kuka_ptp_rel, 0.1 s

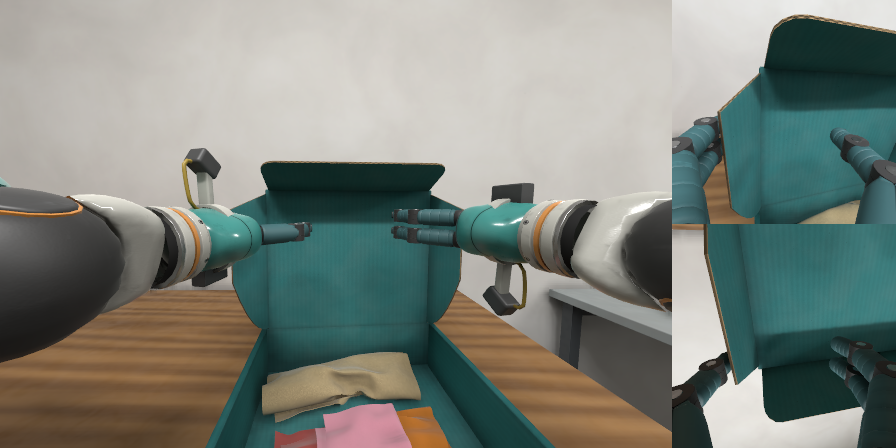R joints 33 45 -32 132 -15 -56 -29, 534 -145 1081, 97 22 1, -22 97 1, 94, tips 0 -56 145, 12 54 147, -12 54 147. L joints 86 57 -95 132 -19 -85 -160, 527 100 1074, 98 -19 0, -19 -98 1, 94, tips 0 56 145, 12 -55 147, -12 -56 146. Torso joints 482. Base. Head 0 4. Camera 200 0 1103, 100 0 -7, 0 -100 0

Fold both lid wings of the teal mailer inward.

R: PTP_REL {A1 -0.51, A2 1.48, A3 0.62, A4 -0.07, A5 1.31, A6 2.25, A7 0.41}
R: GRIP(90.8)
L: PTP_REL {A1 -0.06, A2 1.00, A3 -0.27, A4 0.32, A5 -0.75, A6 1.56, A7 0.40}
L: GRIP(93.3)
